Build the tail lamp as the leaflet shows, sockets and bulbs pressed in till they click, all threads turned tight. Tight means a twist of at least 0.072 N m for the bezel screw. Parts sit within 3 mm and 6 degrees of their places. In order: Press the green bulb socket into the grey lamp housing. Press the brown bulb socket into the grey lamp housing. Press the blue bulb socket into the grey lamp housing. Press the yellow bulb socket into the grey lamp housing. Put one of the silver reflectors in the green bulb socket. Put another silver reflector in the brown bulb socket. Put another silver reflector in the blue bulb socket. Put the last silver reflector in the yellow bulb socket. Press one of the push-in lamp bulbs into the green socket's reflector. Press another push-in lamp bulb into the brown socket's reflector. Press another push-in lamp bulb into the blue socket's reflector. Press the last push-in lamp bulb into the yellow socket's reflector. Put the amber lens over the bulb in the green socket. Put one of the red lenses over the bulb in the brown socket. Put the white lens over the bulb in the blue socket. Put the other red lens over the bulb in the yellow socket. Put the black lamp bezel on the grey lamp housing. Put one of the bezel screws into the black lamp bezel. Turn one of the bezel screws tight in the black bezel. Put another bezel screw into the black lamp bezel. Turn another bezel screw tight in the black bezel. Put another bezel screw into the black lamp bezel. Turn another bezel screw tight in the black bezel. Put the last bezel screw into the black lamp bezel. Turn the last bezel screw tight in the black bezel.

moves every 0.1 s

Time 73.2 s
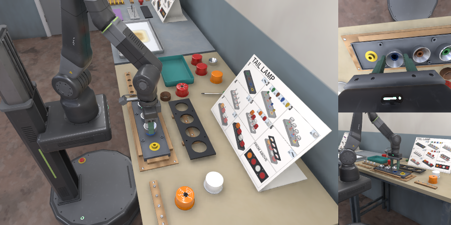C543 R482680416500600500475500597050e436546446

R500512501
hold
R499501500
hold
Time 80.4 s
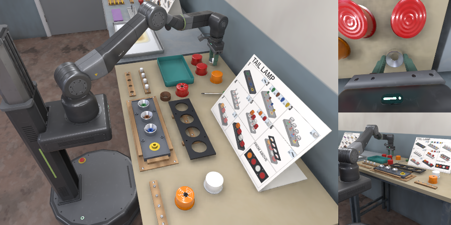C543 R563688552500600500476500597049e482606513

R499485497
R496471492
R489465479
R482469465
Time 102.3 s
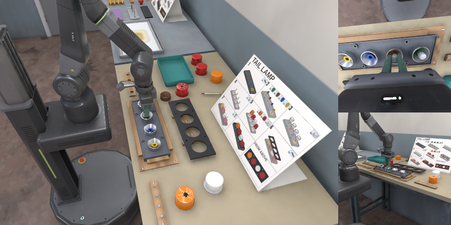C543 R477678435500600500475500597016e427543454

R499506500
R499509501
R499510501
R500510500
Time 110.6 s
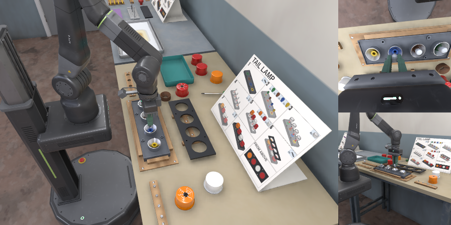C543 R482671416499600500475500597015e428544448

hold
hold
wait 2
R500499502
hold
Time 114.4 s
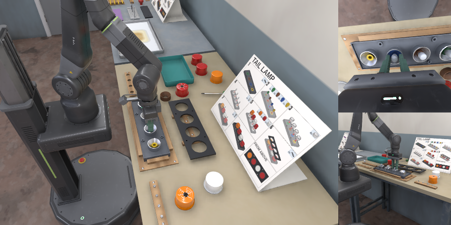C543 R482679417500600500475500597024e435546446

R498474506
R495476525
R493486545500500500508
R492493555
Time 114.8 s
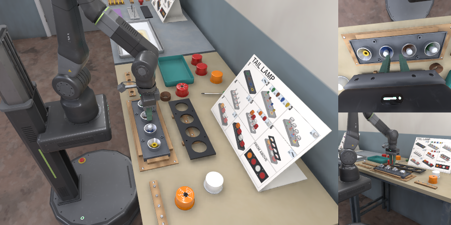C543 R480670427500600500475500597024e423543452

R491498556
R491500556
R491500556
R491500557
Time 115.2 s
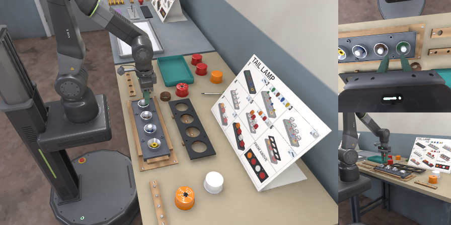C543 R476669451500600499476501597032e415541457

R491501557
R492501556
R492500556
R491500556
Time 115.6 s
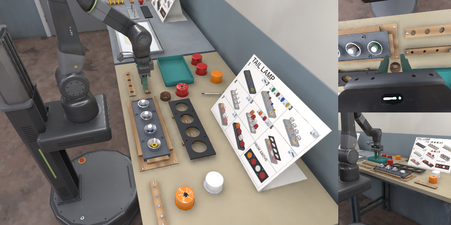C543 R473669475500600499476501597032e413541461

R491501557
R492501557
R492500556
R492500556
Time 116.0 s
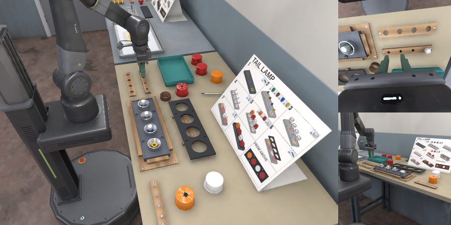C543 R469669499500600499476501597032e415542468

R492501556
R492504554
R493507548
R495511534
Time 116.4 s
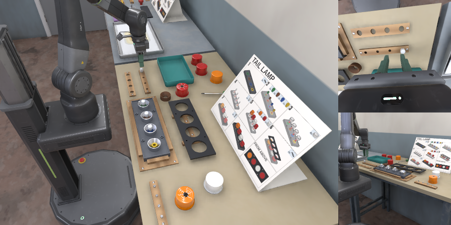C543 R465671521500600499475501597032e418544479

R497514519
R499510508
hold
hold
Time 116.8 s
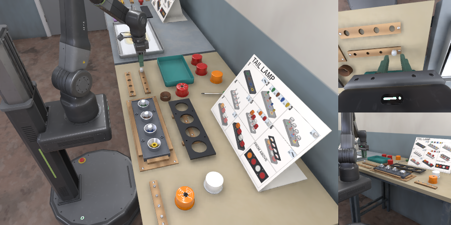C543 R464675527500600500476500597032e420546485

hold
hold
hold
R500500498
hold
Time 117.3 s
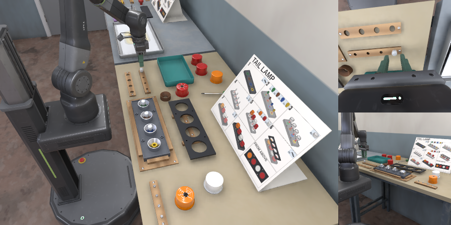C543 R464675527500600500475500597032e420546485

hold
hold
R499510498
R499520498
R500521499
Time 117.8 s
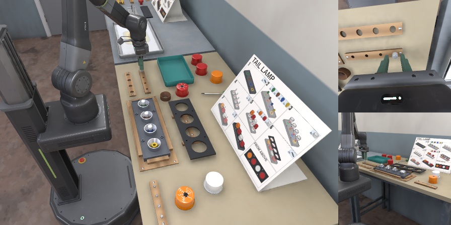C543 R464680526500600500475500597032e422548488

R501516500
R500508499
R499502499
hold
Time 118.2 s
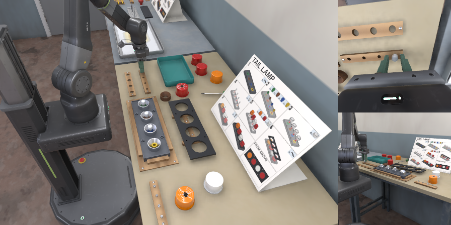C543 R464683526500600500476500597032e424549491

R500500499500500500468
hold
hold
hold
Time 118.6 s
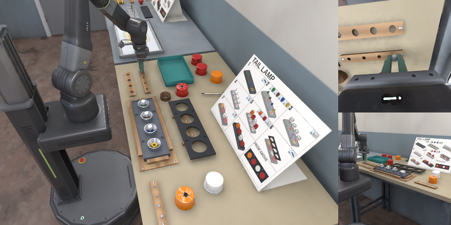C543 R464683526500600500475500597016e424549491

hold
hold
R500488499
R500476497
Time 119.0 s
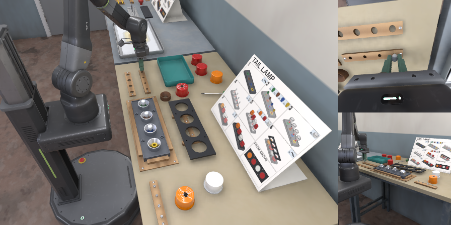C543 R464680526500600500475500597016e423549490

R501465486
R504461474
R506470460
R508483450
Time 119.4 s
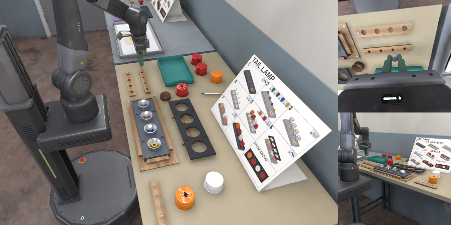C543 R466667513500600500475500597016e416543474

R509493445
R509498443
R509501443
R509501443
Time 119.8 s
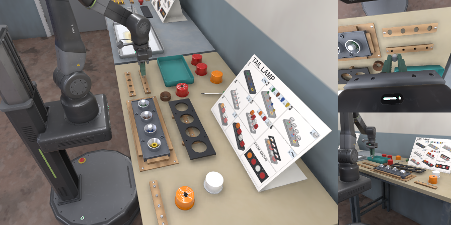C543 R471666489500600501476499597016e412541463

R509500443
R509500443
R509500443
R509501443
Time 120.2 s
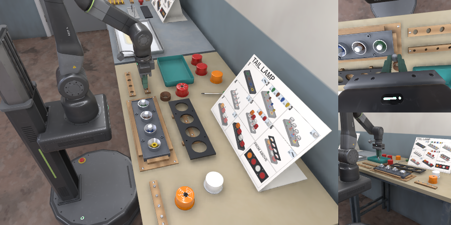C543 R475666465500600501476499597016e410541458

R510501443
R510500443
R510500443
R509500443
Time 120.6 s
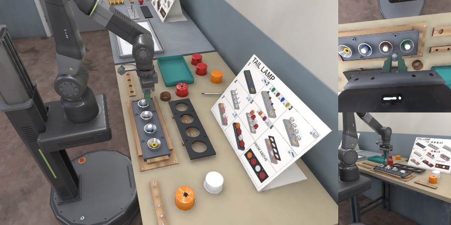C543 R479666441500600501476499597016e414541456

R509501443
R510501443
R510501443
R509501443
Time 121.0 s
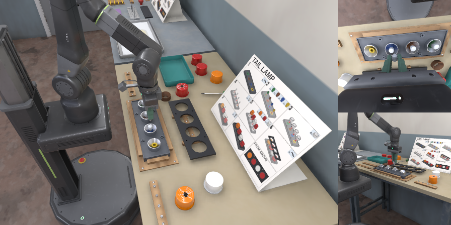C543 R483666416500600501476499597016e423543450

R509503446
R508506451
R506512465
R504515480
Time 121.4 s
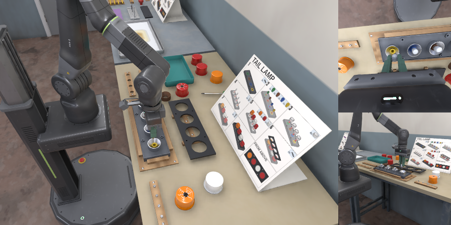C543 R486669398500600500476500597016e433546441

R502510492
hold
hold
hold
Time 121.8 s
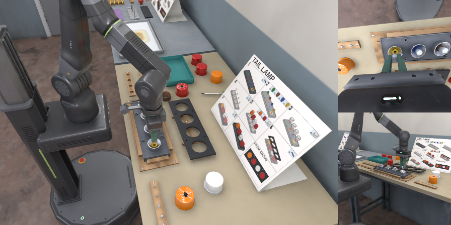C543 R486671397500600500476500597016e436547439

hold
hold
R499499503
hold
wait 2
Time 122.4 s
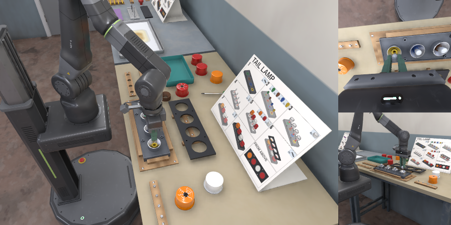C543 R486671398500600500475500597016e435547439

R499506500
R499512500
R500513500
R500511500
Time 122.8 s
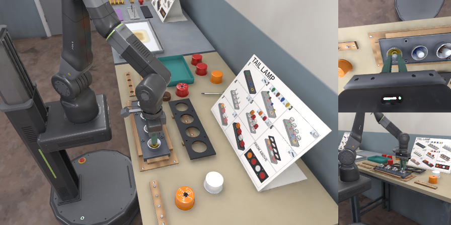C543 R486676397500600500476500597016e438548438

R499510501
R499508501
R499504501
hold
hold
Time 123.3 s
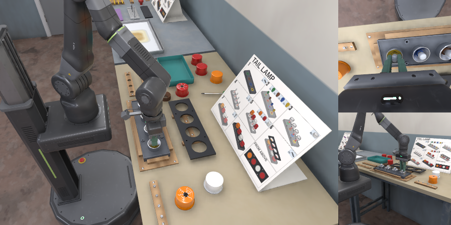C543 R486678397500600500475500597015e441549437

R499504501
R499506501
R499509501
R499510501
R499510501
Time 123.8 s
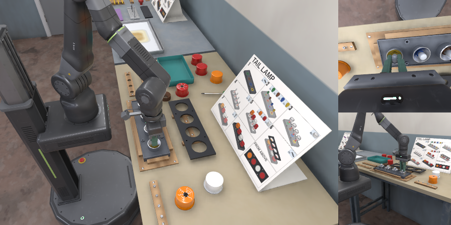C543 R486678397501600499475501597015e441549437

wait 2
R499505501
R499501501501501501510
R499500501501500501509
hold
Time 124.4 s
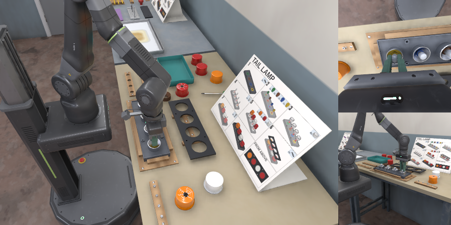C543 R487678397500600500476500597015e441549437

R499500501500500500500
hold
R499500500
hold
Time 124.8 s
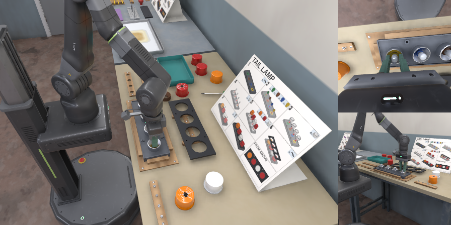C543 R486679397500600500476500597024e441549437

hold
hold
R500485502
R503473507
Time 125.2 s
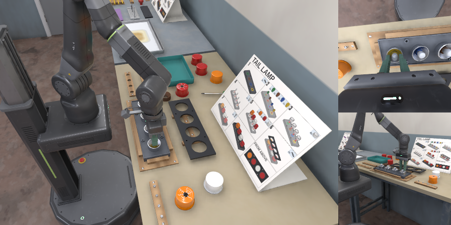C543 R487675398500600500476500597024e439549437

R514477523
R525488538500500500540
R531495546500500500540
R532498547500500500540
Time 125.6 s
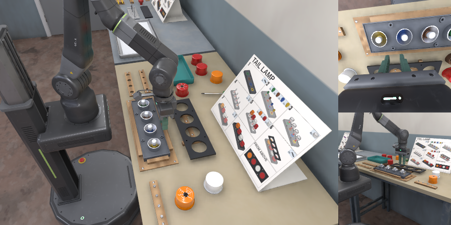C543 R497670414500600499476500597039e438547445

R532499548500500500540
R531500548501500500526
R531500547
R531500547
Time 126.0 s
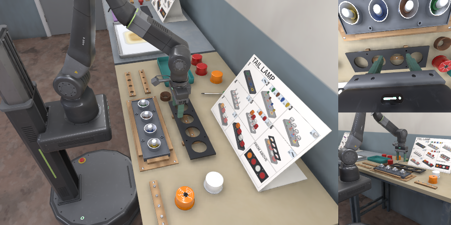C543 R511669434499600500476500597072e444549452

R531500548
R532500548
R532500547
R531500546
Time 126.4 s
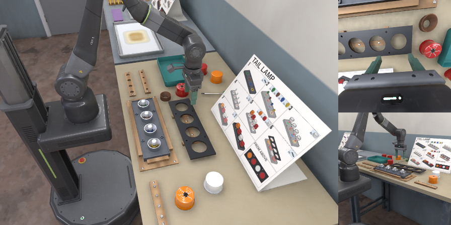C543 R525670455499600500476500597076e452553461

R530500546
R530500547
R531499547
R531499547500500499500
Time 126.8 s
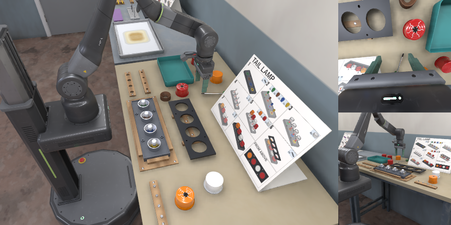C543 R538670475499600500476500597076e460559470

R531500546
R531500546
R531499546
R530500546
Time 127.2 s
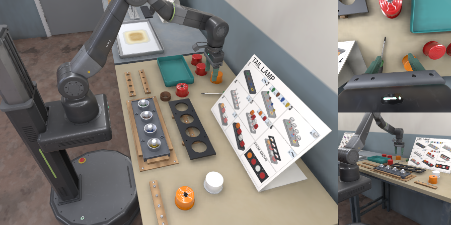C543 R552670496500600499476501597076e469568480

R529501544
R526503540
R519507529
R511509517
